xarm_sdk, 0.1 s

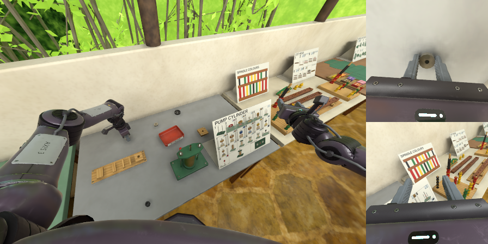R 618 -424 357, 95 -24 -18, -24 -97 0, 61. L 577 438 16, 0 0 -100, 71 71 0, 31. Base. Camera 135 8 709, 67 7 -74, 10 -99 0
right.set_servo_cartesian([618.0, -423.6, 356.9, 179.1, -79.9, -13.1])
right.set_gripper_position(472)
left.set_servo_cartesian([576.9, 438.2, 15.7, 180.0, 0.0, 135.1])
left.set_gripper_position(238)
base.move(0.0, 0.0, 0.0)

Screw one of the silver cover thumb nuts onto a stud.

right.set_servo_cartesian([617.7, -423.5, 357.1, 179.1, -79.9, -13.1])
left.set_servo_cartesian([575.5, 434.0, 28.4, 180.0, 0.0, 135.4])
left.set_gripper_position(155)
